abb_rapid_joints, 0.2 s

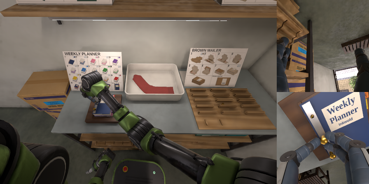R joints -52 44 71 14 -79 159, 472 328 901, -1 -3 -100, -27 -96 3, 7, tips 0 -13 145, 12 13 146, -12 9 146. L joints 2 -22 69 -42 -88 -1, 159 366 460, 9 49 -87, -89 44 16, 126, tips 0 75 145, 12 -74 147, -12 -74 147. Torso joints 524. Base. Head 6 53. Camera 106 10 1522, 60 6 -80, 10 -100 0
T_ROB_R: MoveAbsJ [-52.4,43.6,70.7,13.8,-78.5,159.5], vmax, fine, tool0;
T_ROB_R: g_MoveTo 6.8;
T_ROB_R: Set_thumb [0.0,-13.2,145.1];
T_ROB_R: Set_index [11.5,12.7,146.3];
T_ROB_R: Set_middle [-11.5,8.8,146.1];
T_ROB_L: MoveAbsJ [1.5,-21.7,68.7,-42.1,-88.3,-1.2], vmax, fine, tool0;
T_ROB_L: g_MoveTo 126.1;
T_ROB_L: Set_thumb [0.0,75.2,145.4];
T_ROB_L: Set_index [11.5,-74.1,146.5];
T_ROB_L: Set_middle [-11.5,-74.1,146.5];
Set_torso [524.1];
Set_base [0.0,0.0,0.0];
Set_head [5.6,52.7];

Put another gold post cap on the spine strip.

T_ROB_R: MoveAbsJ [-52.0,42.8,74.6,14.2,-80.5,159.8], vmax, fine, tool0;
T_ROB_R: g_MoveTo 14.1;
T_ROB_R: Set_thumb [0.0,-17.2,145.1];
T_ROB_R: Set_index [11.5,16.7,146.3];
T_ROB_R: Set_middle [-11.5,13.8,146.1];
Set_head [5.6,52.6];
